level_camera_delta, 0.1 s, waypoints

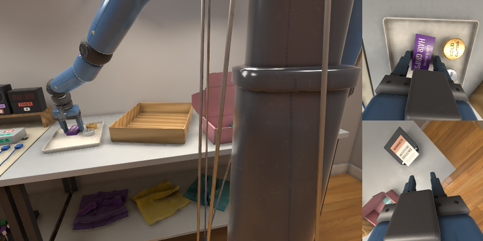R 551 156 924, 15 91 38, 93 0 -38, 40. L -517 358 927, -4 95 31, 99 0 11, 61. Base. Camera 1121, -1 34 94, 100 3 0

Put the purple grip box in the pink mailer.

R500500500 L500500500500500500492 B500499500
